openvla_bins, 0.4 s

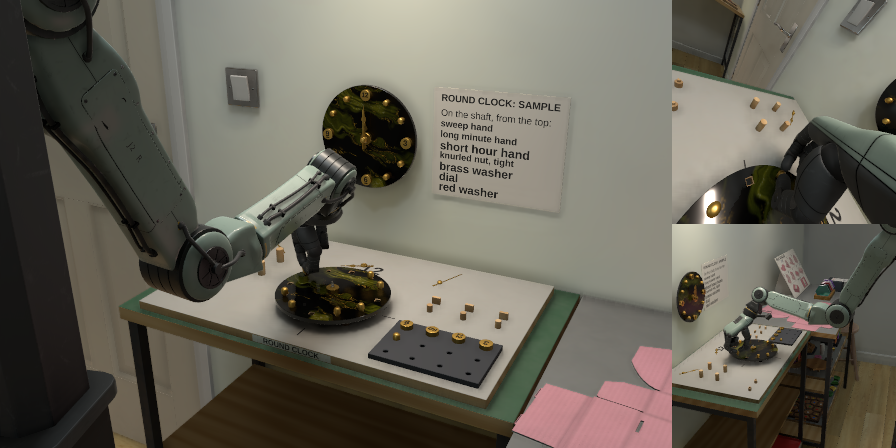R -56 88 1414, 2 93 38, -28 -36 89, 0, tips 22 42 130, 25 67 131, 8 53 81, -14 50 72. Base. Camera 1517, -2 -93 -38

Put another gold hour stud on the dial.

128 133 130 128 128 128 0 128 128 128 128 128 128 128 128 128 128 128 128 128 128 128
